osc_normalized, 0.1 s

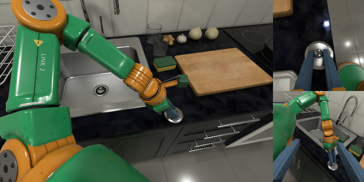R 215 -85 1199, 9 95 -30, 99 -5 16, 80. L 377 70 936, 40 -40 -82, -72 -70 -1, 19. Camera 114 43 1339, 51 36 -78, 58 -82 0

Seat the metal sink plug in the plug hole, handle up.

[0.003, -0.001, -0.001, 0.000, 0.000, 0.000, -1.00, 0.003, 0.017, 0.074, 0.000, 0.002, 0.014, 1.00]
